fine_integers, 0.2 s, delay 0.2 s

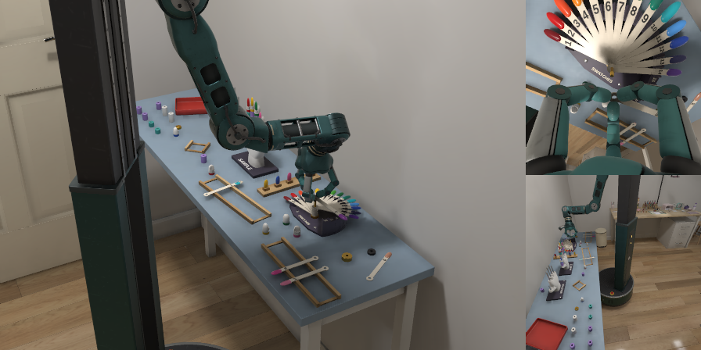R 354 208 863, 1 -1 -100, 71 -70 1, 11, tips 0 -13 136, 13 7 137, -13 7 137. Base. Camera 444 -1397 1870, -12 85 -50, 99 14 -1
35430,20775,86283,28909,12091,63,1143,0,-1254,13596,1287,743,13707,-1267,732,13706,0,0,0

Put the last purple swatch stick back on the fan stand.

35822,23158,85850,27136,15853,67,886,0,-1307,13573,1104,653,13597,-1065,630,13592,-24,-2,3
